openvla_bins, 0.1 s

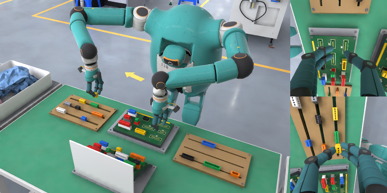R -248 -19 1350, 1 78 62, 45 -56 70, 10, tips 0 -14 145, 12 12 147, -12 13 146. L 62 123 1177, 1 78 62, -47 55 -69, 26, tips 0 22 146, 12 -21 147, -12 -21 147. Base. Camera 880, 2 -81 -58

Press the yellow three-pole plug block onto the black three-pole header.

145 134 122 128 128 128 0 128 128 128 128 128 128 128 128 128 147 130 125 128 128 128 53 128 128 128 128 128 128 128 128 128 128 128 128
